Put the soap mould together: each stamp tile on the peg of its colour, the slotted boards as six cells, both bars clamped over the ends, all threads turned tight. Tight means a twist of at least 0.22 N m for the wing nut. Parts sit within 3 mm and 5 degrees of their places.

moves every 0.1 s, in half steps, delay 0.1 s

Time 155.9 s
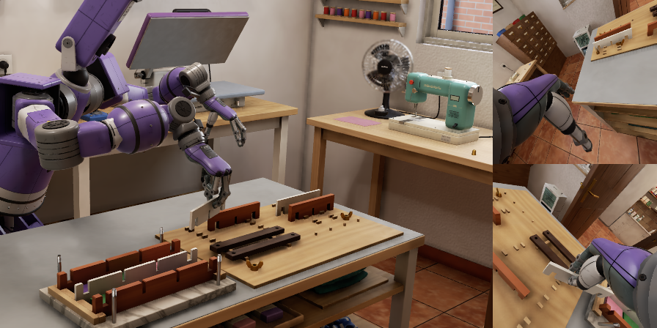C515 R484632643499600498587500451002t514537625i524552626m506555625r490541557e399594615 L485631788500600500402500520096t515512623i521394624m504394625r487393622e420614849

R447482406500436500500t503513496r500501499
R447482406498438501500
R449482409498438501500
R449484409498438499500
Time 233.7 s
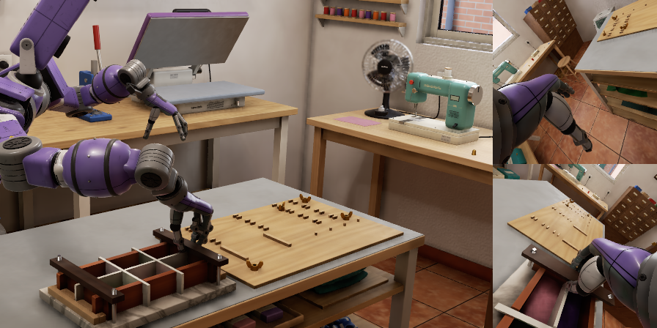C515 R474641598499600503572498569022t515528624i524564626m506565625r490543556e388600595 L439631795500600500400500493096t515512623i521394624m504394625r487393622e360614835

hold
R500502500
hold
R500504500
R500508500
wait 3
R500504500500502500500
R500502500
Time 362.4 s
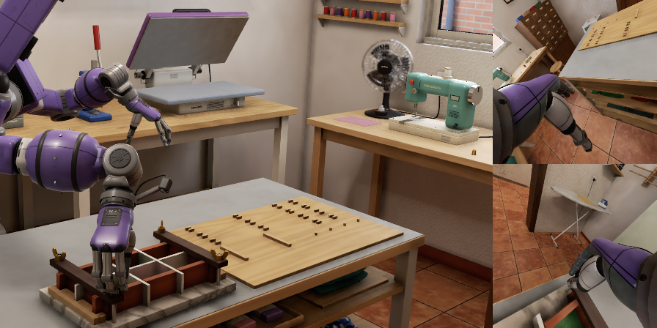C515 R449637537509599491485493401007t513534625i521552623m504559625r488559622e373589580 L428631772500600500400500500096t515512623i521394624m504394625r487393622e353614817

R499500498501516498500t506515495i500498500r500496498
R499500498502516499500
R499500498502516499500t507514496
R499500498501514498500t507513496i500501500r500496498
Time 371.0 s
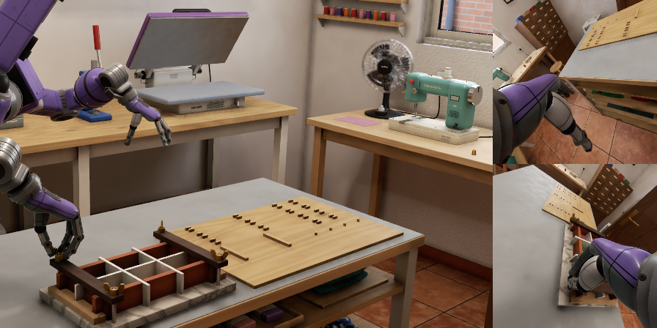C515 R411637575500600500593500536007t514534624i521553624m504559626r487558623e317599572 L428631772500600500400500500096t515512623i521394624m504394625r487393622e353614817

R504500499500542500500t504516495m500494498
R504500499500540500500i500497499
R504500499500532500500r501494498
R502500499501522498500t503514496i499500500
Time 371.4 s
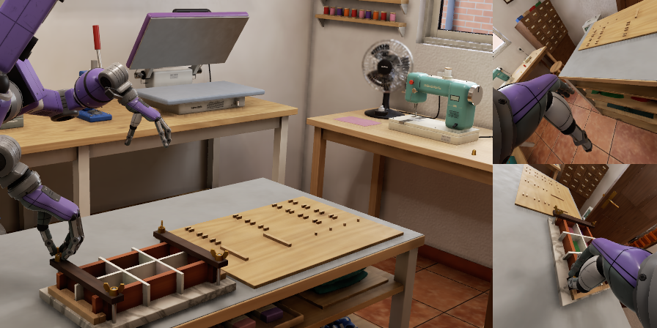C515 R412637576500600500600500509005t514534624i521549623m504559626r487558623e315599572 L428631772500600500400500500096t515512623i521394624m504394625r487393622e353614817

R502502499500516500500t503513496
R502502499500514500500t504513496i500502501m500495498
R502502499500514500500t504512496r500494497
R502502499502516501500m500496498
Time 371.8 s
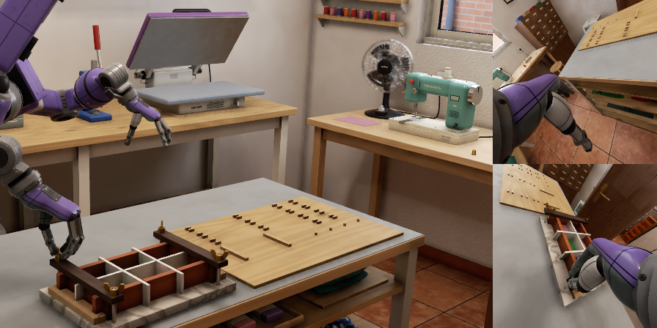C515 R412637576501600500600499498006t513533624i520550623m504558626r488558623e314599572 L428631772500600500400500500096t515512623i521394624m504394625r487393622e353614817

R501502498502516501500i500501500
R501500498500516500500t505512497m500497499r501495498
R501500498500516500500t506513496
R502502499500516500500t506515496i500499500m500496499
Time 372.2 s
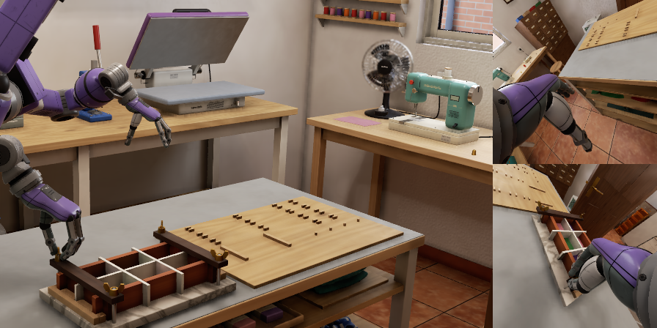C515 R412637576501600500599499488008t513532624i520551623m504559626r488560623e314598572 L428631772500600500400500500096t515512623i521394624m504394625r487393622e353614817

R502502499500514500500
R502500499500514500500e506504500
R502502499500516500500t507515496
R502502499500516500500r500495498
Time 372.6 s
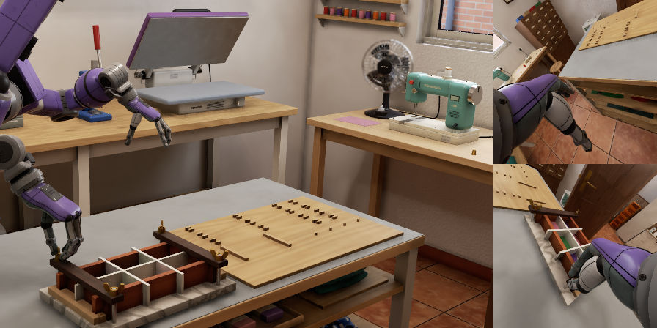C515 R413637575501600500598499479008t513532625i520550623m504559626r488560623e315598572 L428631772500600500400500500096t515512623i521394624m504394625r487393622e353614817

R501502498500516500500t507514496i500501500m500497499
R501502498500516500500
R502502499499516502500
R503502497499516502500t508513496i500501500
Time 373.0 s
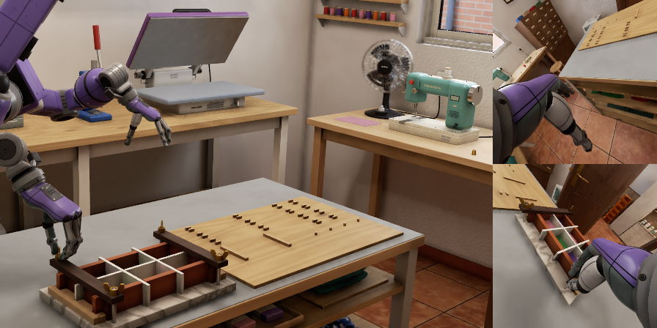C515 R413637575501600500595499469009t513531625i520551623m504559627r488561623e315598572 L428631772500600500400500500096t515512623i521394624m504394625r487393622e353614817

R503502497500514500500t508514496
R501502496500516500500t509515496
R501502498500516500500t509517495i500499500r500494497
R501502498500516500500t509518495
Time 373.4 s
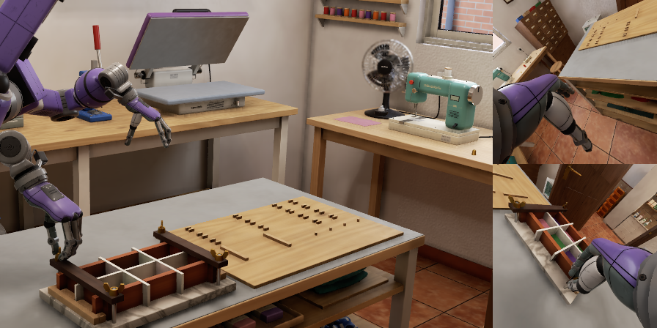C515 R414637575500600500592500460010t513530625i520551623m504559626r488562623e317598572 L428631772500600500400500500096t515512623i521394624m504394625r487393622e353614817

R501500498500498500500i500498500
Rt510518495r499494498
Rr499495498
hold
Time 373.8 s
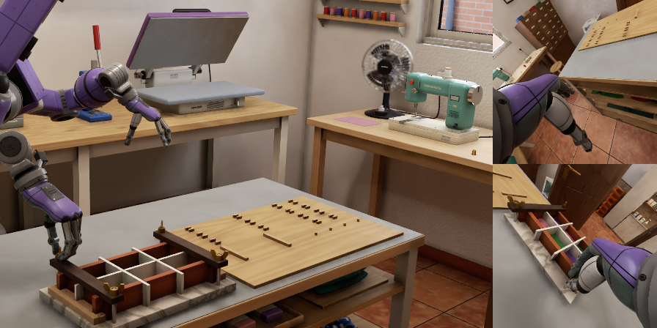C515 R413637575500600500592500461008t513531625i520549623m504559627r488562622e317597572 L428631772500600500400500500096t515512623i521394624m504394625r487393622e353614817

hold
R500500500500494500500t507514496r500496498
R498500499500484500500t503505499m500499500r500498499
R498500499500476500500t500499500m500501500r500501500
R498498501500474500500t500498500i500502500m500501500
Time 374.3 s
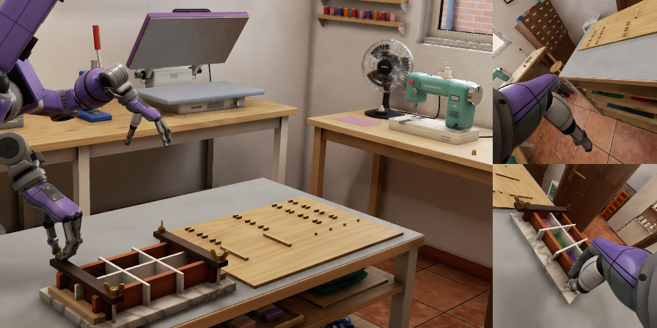C515 R413637575500600500595500468008t514532625i520549623m504559627r488562622e316597572 L428631772500600500400500500096t515512623i521394624m504394625r487393622e353614817

R498490501500476500500t500497500i500503500m500502500r500503500
R498480501501482498500t500497500i500504500m500503500r500503500
R500474500501490498500t500495500i500507501m500506500r500505500
R500474500t501495500i500512502m500507499r500505500
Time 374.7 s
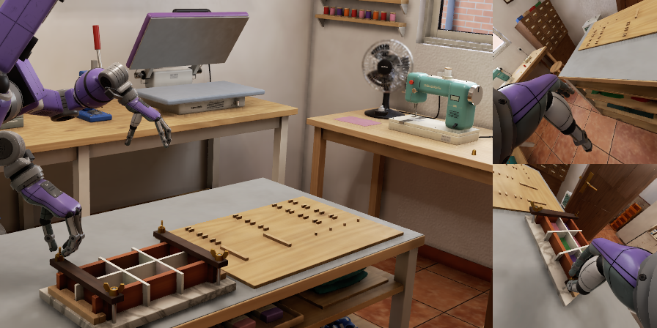C515 R413635575501600500598499483014t514528625i520553623m503562627r488565622e315597572 L428631772500600500400500500096t515512623i521394624m504394625r487393622e353614817

R500484500t501498500i500512502r500503500
Rm500502499
Rt501501500i500504501
Rr500499500
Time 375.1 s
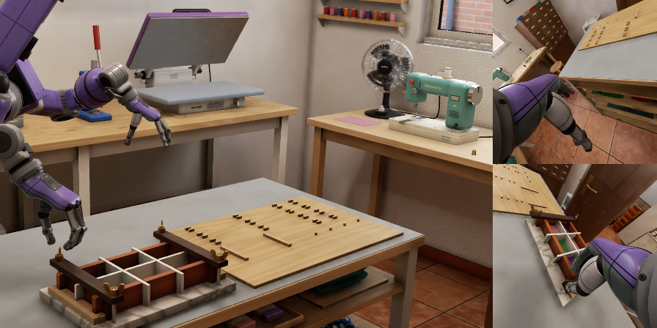C515 R413632575501600500599499483027t515525625i521566626m503568626r487569622e315597572 L428631772500600500400500500096t515512623i521394624m504394625r487393622e353614817

R499498502t500499500i500503500m501501500r500501500
R500484500t500493500i500508500m501507500r500507500
R500466500t500488500i500513500m500512500r500511500e511506499
R500440500t500484500i500517500m500515500r500512500
R500422500t500485500i500515500m500515500r500513500
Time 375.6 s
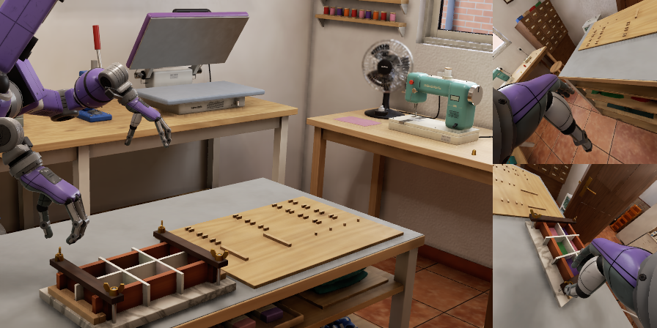C515 R413627575501600500599499483045t515517625i521577626m504577626r487577622e316597572 L428631772500600500400500500096t515512623i521394624m504394625r487393622e353614817

R500416500r500511500
R502416501
R502434501
R500456500
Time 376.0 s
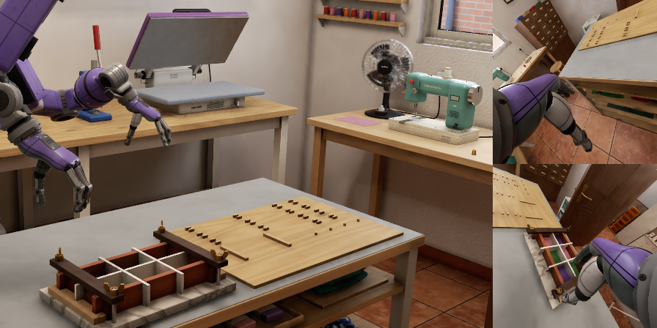C515 R413610575501600500599499483069t515505625i521589626m504589626r487589622e321596571 L428631772500600500400500500096t515512623i521394624m504394625r487393622e353614817

R500478500
hold
hold
hold
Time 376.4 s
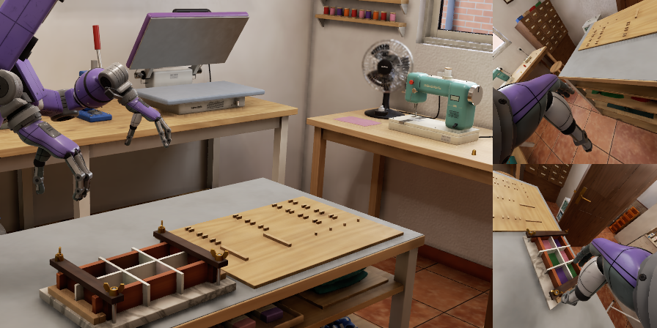C515 R413606576501600500599499483070t515505625i521589626m504589626r487589622e324594570 L428631772500600500400500500096t515512623i521394624m504394625r487393622e353614817

R500500500
hold
hold
hold
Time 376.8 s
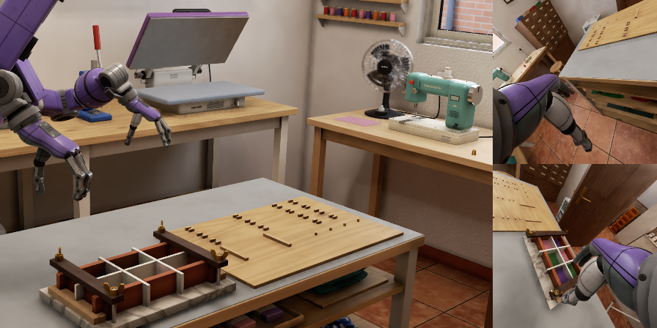C515 R413606576501600500599499483070t515505625i521589626m504589626r487589622e324594570 L428631772500600500400500500096t515512623i521394624m504394625r487393622e353614817

hold
hold
hold
hold
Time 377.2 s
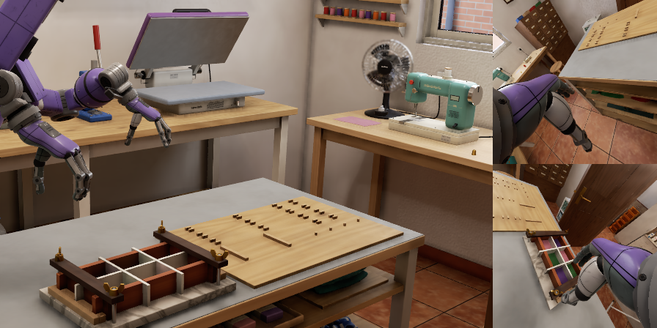C515 R413606576501600500599499483070t515505625i521589626m504589626r487589622e324594570 L428631772500600500400500500096t515512623i521394624m504394625r487393622e353614817

done
